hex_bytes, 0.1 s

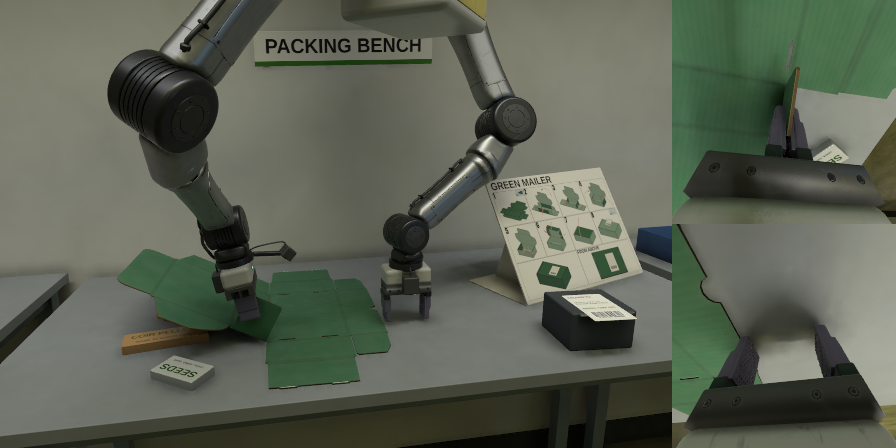R 136 426 951, 1 100 0, 99 -1 12, 70. L -177 379 860, 18 98 2, 12 0 -99, 2. Base. Camera 1245, -1 24 97, 100 3 0

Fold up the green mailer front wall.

8027F7824800800800416800800800800800800FFF800800800
